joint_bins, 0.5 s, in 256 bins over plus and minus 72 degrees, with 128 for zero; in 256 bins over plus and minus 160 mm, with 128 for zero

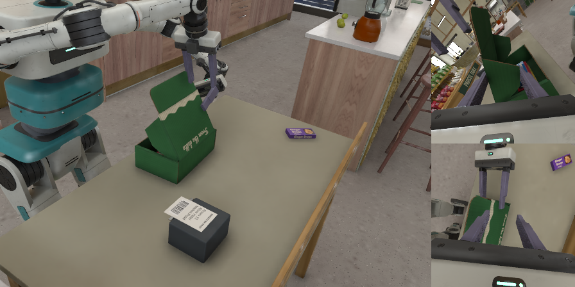R joints 110 -14 -90 57 -69 80 -23, 450 202 1092, 5 28 -96, 99 7 7, 66. L joints 34 77 -57 93 -16 65 -140, 414 236 966, 13 -97 -21, -85 0 -52, 72. Torso joints 372. Base. Camera 919 -759 1543, -32 78 -54, 89 44 10

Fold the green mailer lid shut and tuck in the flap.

125 134 129 135 128 128 118 132 116 133 130 149 142 94 108 139 128 128 128 128
